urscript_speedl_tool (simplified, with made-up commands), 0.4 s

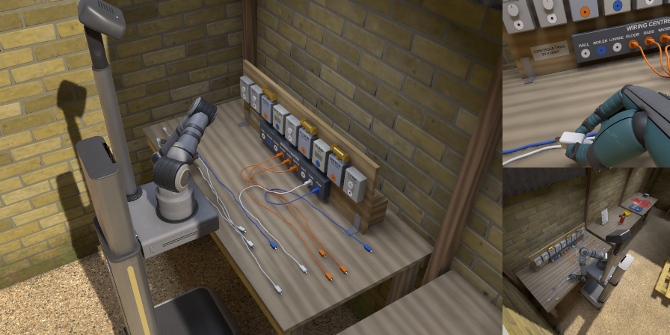R -272 1264 1650, -4 58 82, 100 0 5, 3, tips 13 27 104, 13 48 105, 5 37 56. Base. Camera 1318, -1 63 78, 100 1 0

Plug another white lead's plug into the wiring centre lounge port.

speedl(in_tool([-0.001, 0.003, -0.005, 0.00, 0.01, 0.00]), a=5)
rq_move(255)
set_thumb([0.000, 0.000, 0.000])
set_index([0.000, 0.000, 0.000])
set_middle([0.000, 0.000, -0.003])
set_base([-0.004, 0.086, 0.004])
